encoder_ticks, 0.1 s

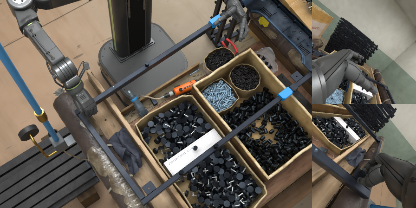R joints 83 110 -89 114 90 -46 0, 383 -498 203, 0 0 -100, 100 7 0, 11, tips 12 24 104, 12 57 105, 6 37 57, -8 33 52, -17 33 47. L joints 56 40 -46 137 22 -65 134, 490 17 421, 36 -92 -16, -93 -36 -2, 81, tips 13 10 103, 18 -89 104, 3 -89 105, -11 -90 102, -24 -88 86. Torso joints 690. Camera 954 -660 1590, -30 25 -92, 58 82 3
2987,3297,1032,3344,3070,1525,2047,11,12,24,104,12,57,105,6,37,57,-8,33,52,-17,33,47,2686,2505,1525,3611,2302,1309,3567,81,13,10,103,18,-89,104,3,-89,105,-11,-90,102,-24,-88,86,690

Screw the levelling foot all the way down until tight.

2966,3294,1048,3424,2809,1462,2491,0,14,32,102,14,46,102,6,37,55,-8,34,51,-17,33,45,2688,2503,1524,3611,2302,1307,3567,81,13,10,103,18,-89,104,3,-89,105,-11,-90,102,-24,-88,86,690
